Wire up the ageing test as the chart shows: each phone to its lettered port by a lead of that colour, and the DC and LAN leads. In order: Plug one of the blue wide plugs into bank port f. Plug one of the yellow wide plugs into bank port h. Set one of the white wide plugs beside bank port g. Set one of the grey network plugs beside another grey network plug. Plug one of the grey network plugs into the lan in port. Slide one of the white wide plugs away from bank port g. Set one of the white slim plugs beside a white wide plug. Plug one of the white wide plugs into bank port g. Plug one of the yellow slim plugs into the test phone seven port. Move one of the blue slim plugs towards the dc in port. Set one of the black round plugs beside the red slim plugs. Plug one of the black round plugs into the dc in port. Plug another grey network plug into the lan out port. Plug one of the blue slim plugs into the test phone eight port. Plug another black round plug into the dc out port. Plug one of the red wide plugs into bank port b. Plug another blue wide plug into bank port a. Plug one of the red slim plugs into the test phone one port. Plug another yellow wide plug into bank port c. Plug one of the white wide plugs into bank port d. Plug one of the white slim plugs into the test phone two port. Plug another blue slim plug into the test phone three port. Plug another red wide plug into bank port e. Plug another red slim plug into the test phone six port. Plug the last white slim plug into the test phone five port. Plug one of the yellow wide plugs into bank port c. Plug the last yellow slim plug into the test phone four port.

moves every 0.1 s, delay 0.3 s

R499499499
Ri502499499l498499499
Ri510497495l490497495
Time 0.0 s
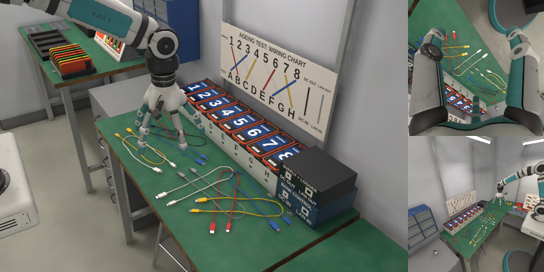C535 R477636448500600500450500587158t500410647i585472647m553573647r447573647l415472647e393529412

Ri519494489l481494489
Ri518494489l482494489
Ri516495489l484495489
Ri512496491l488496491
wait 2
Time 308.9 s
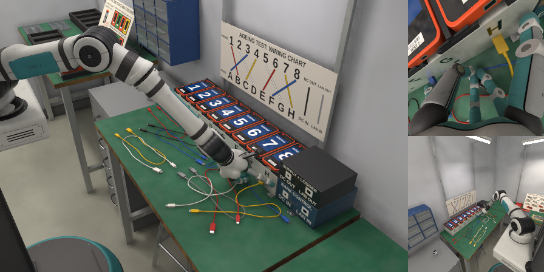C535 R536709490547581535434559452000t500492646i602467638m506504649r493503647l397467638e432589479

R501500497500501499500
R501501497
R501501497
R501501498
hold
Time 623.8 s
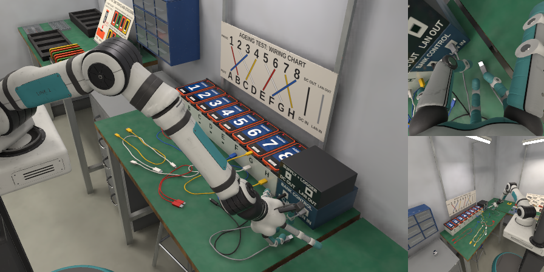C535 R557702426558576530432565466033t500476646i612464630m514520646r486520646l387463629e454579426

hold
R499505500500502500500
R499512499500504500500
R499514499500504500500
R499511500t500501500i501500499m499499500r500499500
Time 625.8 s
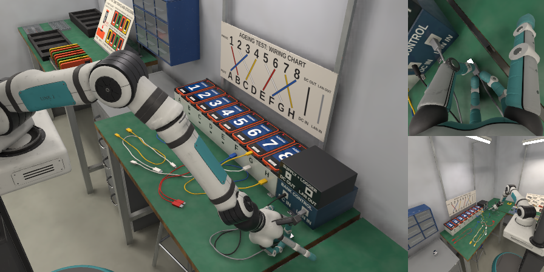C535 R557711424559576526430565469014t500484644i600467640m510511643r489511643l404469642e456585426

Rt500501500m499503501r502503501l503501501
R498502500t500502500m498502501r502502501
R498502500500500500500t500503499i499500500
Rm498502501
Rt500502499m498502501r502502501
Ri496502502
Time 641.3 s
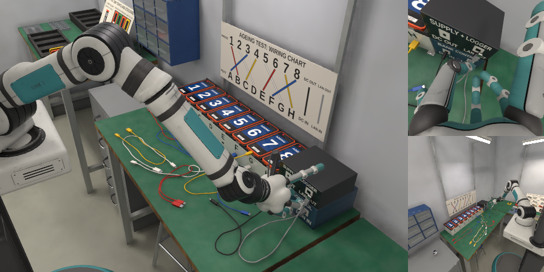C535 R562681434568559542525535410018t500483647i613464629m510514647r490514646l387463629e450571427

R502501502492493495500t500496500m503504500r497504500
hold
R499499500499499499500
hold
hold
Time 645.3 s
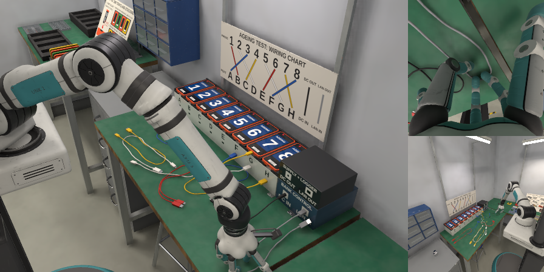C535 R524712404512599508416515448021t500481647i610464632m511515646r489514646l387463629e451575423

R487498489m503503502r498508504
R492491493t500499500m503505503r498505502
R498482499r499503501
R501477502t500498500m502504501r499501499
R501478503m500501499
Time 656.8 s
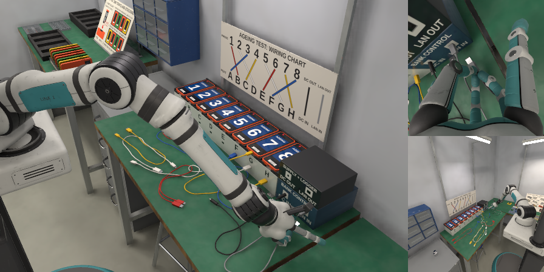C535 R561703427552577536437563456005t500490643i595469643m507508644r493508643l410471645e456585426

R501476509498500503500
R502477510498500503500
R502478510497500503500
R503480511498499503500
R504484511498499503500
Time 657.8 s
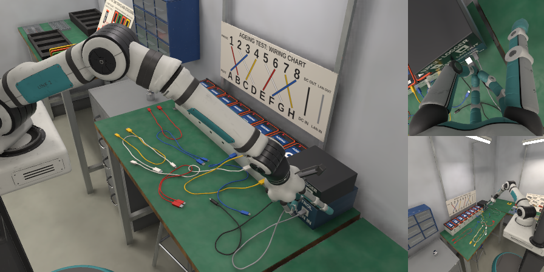C535 R564682435543585531431553451005t500490643i595469643m507508644r493508643l410471645e453573433

R499499501
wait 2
R500500501
R501501502
R502501503
R503500503
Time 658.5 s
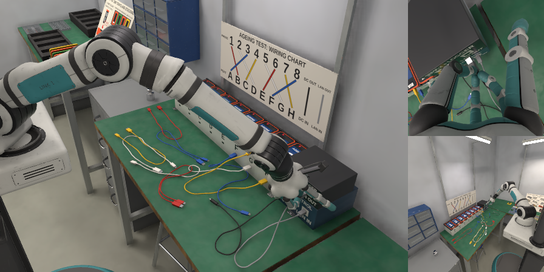C535 R566682438543585531431553451005t500490643i595469643m507508644r493508643l410471645e454575434

R503500503
R502500502
R501500502
R501499502
hold
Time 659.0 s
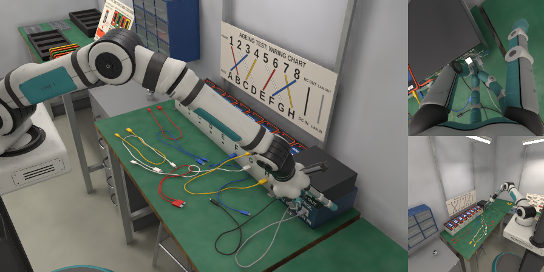C535 R568683439543585531431553451005t500490643i595469643m507508644r493508643l410471645e455577435

R501498501
hold
R500499501
R499499501
hold
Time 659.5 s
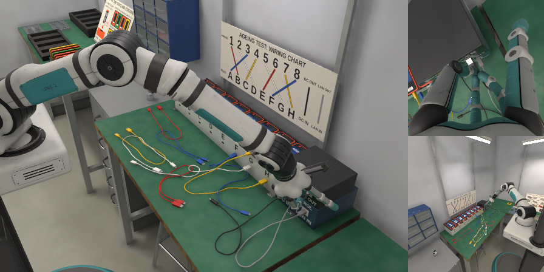C535 R569684439543585531431553451007t500490643i595469643m507510644r492509644l410471645e455578435

hold
R499498501503502496500
R499498501505503493500
R500497501505502492500
R500498502505502493500
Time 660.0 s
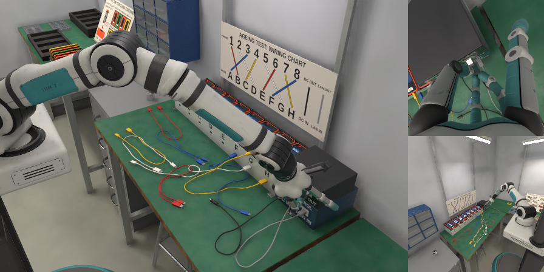C535 R569684439543585531431553451007t500490643i595469643m507510644r492510644l410471645e456578435

R500498501503501495500
hold
hold
hold
hold
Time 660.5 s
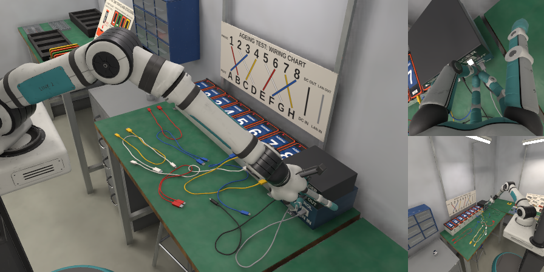C535 R569683440553577535436564458009t500490643i595469643m507511645r493511645l410471645e454576434

hold
hold
hold
hold
hold
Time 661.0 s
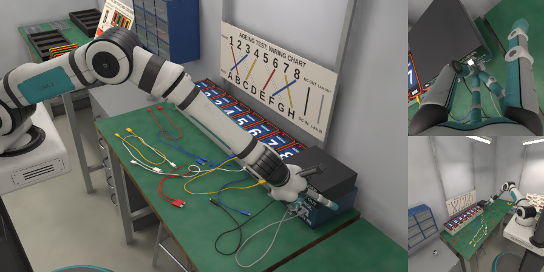C535 R569683440554577535436564458008t500490643i595469643m507511645r492511645l410471645e454576434

hold
Rt500499502i506498496m500499500r501498500l498499499
Rt500499502i507498495l496498497
Rt500499501i508498495l494498497
R500498501l494498497
Ri506498496l496499498
Rl498499499
Rl499500499
Rl499500499
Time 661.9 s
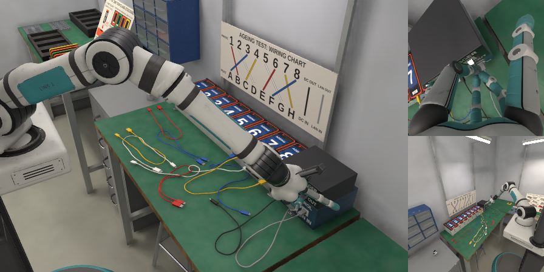C535 R569683440554577535436564458010t500489644i601467640m508512645r493512645l404469642e454576434

hold
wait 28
R500497501502501498500
R499497501503501496500
R499497501503501494500
R499497501504501493500
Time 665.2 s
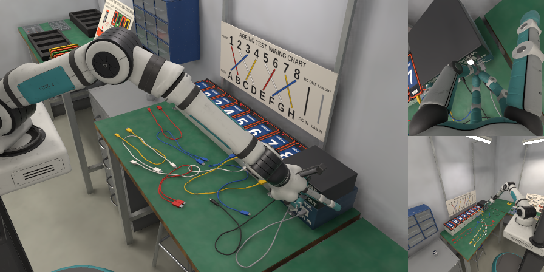C535 R569683440553577535436564458010t500489644i604466637m508512645r493512646l402468641e454576434

R499497501505501493500
R500497501505501492500t500501500m499497499
R501497501504501492500
R501497501503500494500r501496498
R501497502502500496500m498496498
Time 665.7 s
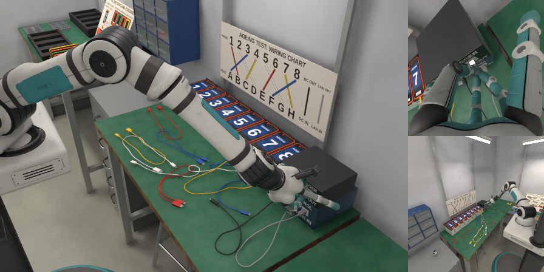C535 R569682440561569539441572463011t500489644i604466637m508512646r493512646l402468641e453575432

hold
hold
hold
hold
R499499500500500500500
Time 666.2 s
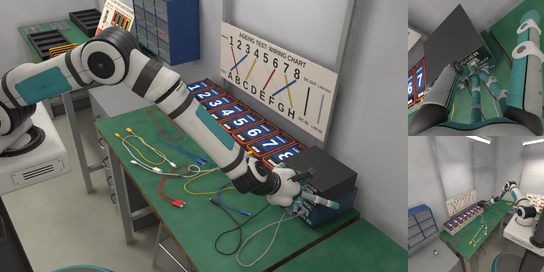C535 R569682440567562541447578467010t500490644i604466637m508512646r492512646l402468641e453575431

hold
hold
R499498501
hold
hold
hold
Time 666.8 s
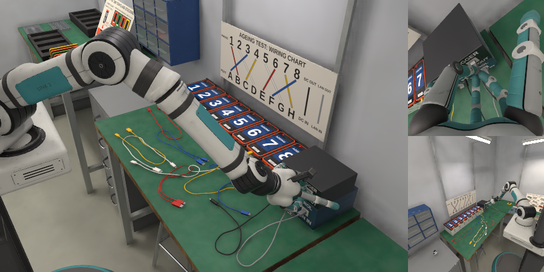C535 R569682440567562541447578467009t500490644i604466637m508511645r492511645l402468641e453575431

hold
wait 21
R500499501502500496500
R501499502505500492500
R502499503507499489500
R504498503507499488500
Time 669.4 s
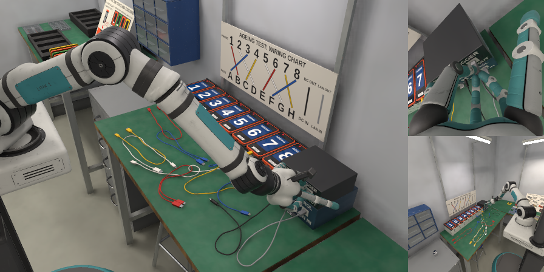C535 R569682440567562541447578467009t500490644i604466637m508511645r492511645l402468641e453575431

R506498504507500488500
R507497505508500487500r503495498
R508497506507500487500
R509496507506500488500
R510495507504500492500
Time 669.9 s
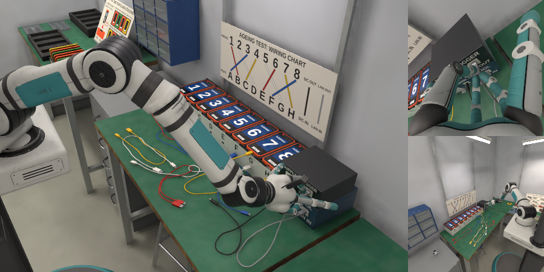C535 R569682440575546547461589476013t500490644i604466637m508514646r491514646l402468640e454579428

Rm497492497
hold
hold
hold
hold
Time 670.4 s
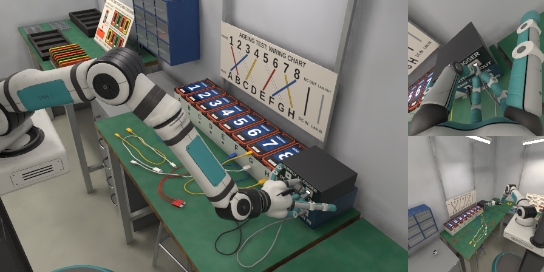C535 R569683439580533550472594483016t500490644i604466637m509516647r490517647l402468640e456584426

hold
R512496509
hold
hold
hold
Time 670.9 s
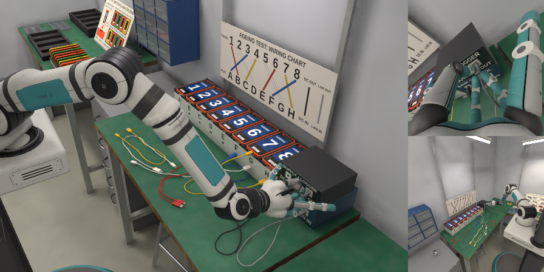C535 R568682439580533550472594483012t500490644i604466637m509512645r490513646l402468640e456584426

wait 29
R512495509
Rt500502499i499500500m496496498r505495498l501500501
R510495509i498501501m495496498r505494498l504501502
R507495506t500502499i496501503l506502503
R507494506t500501499i494502504l506502503
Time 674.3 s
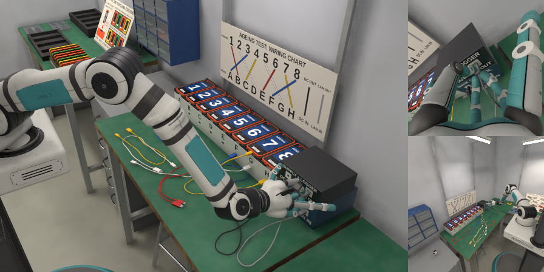C535 R569682439580533550472594483011t500490644i604466637m510511645r490513645l402468640e456583426

R508493506i494502504l504501502
R508493506i497501502m496497498l503501502
Ri497501502
R508494506
Ri498501501
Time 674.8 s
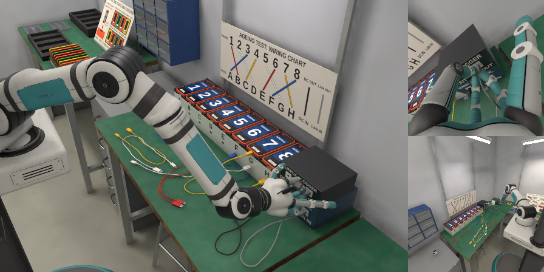C535 R569681440580532550472595483009t500492643i598468641m509511645r490512646l409470644e456583427

Rl501500500
hold
Ri498500501
hold
Ri498501501
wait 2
Ri499500500
hold
Ri498500501
Ri498501501
Ri498501501
hold
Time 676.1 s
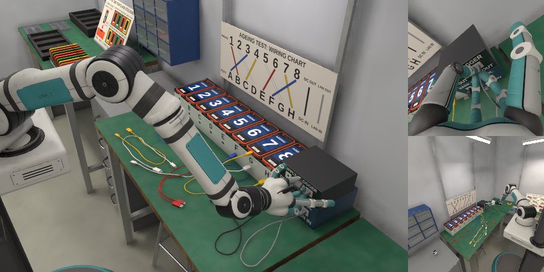C535 R569681440580532550472595483009t500492643i591470645m509511645r491513646l411471645e456583427

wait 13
R506495505500500498500
R504496504500500499500t500498501m497498499r503495498
R501497502499500500500t500499500m496497498r504494497l499500500
R499497501499500501500t500498501m497498499r503495498
R498497501499500502500t500501500m497496498r504495497
R498496500498500502500t500499501m498498499r503497498
R498496500498500502500t500495503i518494488m500502501r499502501l483494489
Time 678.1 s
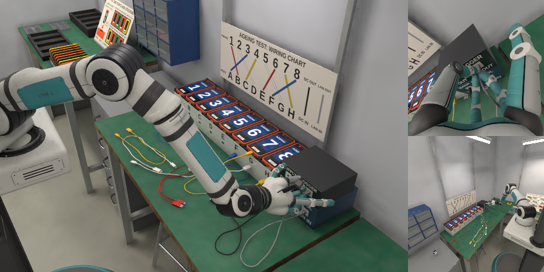C535 R569681440580534549471594482009t500491643i589471645m509511645r491512646l411471645e455582427

R498497500498500503500t500492503m502505502r497505502
R498498500498500503500t500493502r497505502
R497497499498500504500t500497501i509497493m501502501l490497492
R495493498496500507500t500496500m503503500r497504500l492498494
R491489497493499510500t500498500i504498497m501501500r499502500
